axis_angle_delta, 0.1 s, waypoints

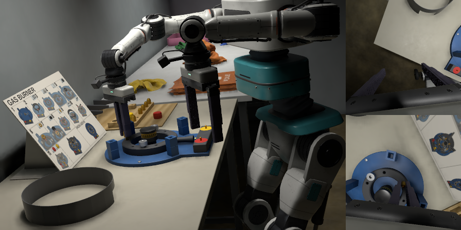R 565 -83 65, -1 0 -100, 35 -94 0, 16. L 449 410 177, 0 0 -100, 5 -100 0, 128. Base. Camera 867 1586 587, -26 -92 -28, -94 31 -14

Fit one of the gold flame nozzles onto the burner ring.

right position: 0.0 0.0 -1.2; rotation: 0.29 -0.94 0.16 0.7; gripper: 0.0
left position: 0.0 0.0 0.0
base: 0.0 0.0 0.0
